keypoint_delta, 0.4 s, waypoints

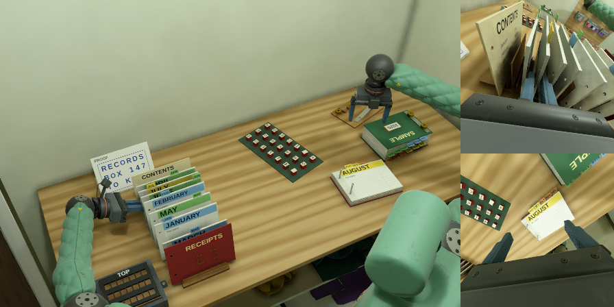R 468 1130 1330, 0 100 0, 100 0 -9, 102. L -291 1287 1074, 88 33 35, 43 -21 -88, 13. Base. Camera 1388, 0 70 72, 100 1 0

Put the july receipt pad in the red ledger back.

R500500500 L499489501495504511505498488 B500500500
